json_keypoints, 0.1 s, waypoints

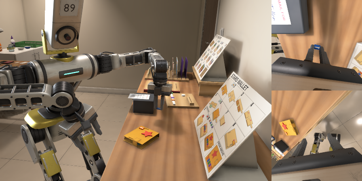R 412 -115 96, -4 42 -91, 7 -90 -42, 70. L 349 334 67, 0 1 -100, 92 39 0, 19. Base. Camera 990 -481 505, -67 67 -32, 71 71 1
{"right": {"points": [416.3, -164.8, 204.5, 408.8, -73.6, 114.7, 415.5, -155.4, 76.6]}, "left": {"points": [348.7, 333.2, 186.6, 366.5, 341.6, 66.6, 330.7, 326.2, 66.5]}, "base": [0.0, 0.0, 0.000]}

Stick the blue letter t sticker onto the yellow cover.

{"right": {"points": [416.9, -164.6, 205.8, 409.1, -73.7, 115.7, 415.8, -155.6, 77.9]}, "left": {"points": [355.6, 302.2, 186.9, 369.8, 307.1, 66.9, 341.6, 296.8, 66.9]}}
